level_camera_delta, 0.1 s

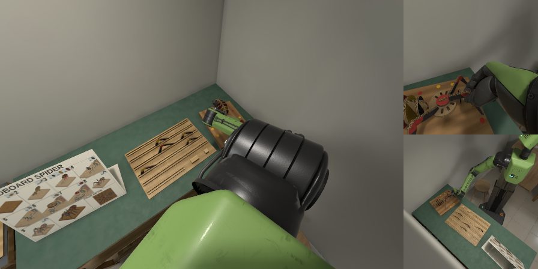R 166 715 519, 9 88 47, 98 0 -18, 1, tips 16 39 125, 25 54 126, 7 56 125, -10 43 56. Base. Head -52 58. Camera 870, 0 85 53, 100 0 0

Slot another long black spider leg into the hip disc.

R497500501498503499499t503513496i497492498m499495498r500499501 B500500500 E500500
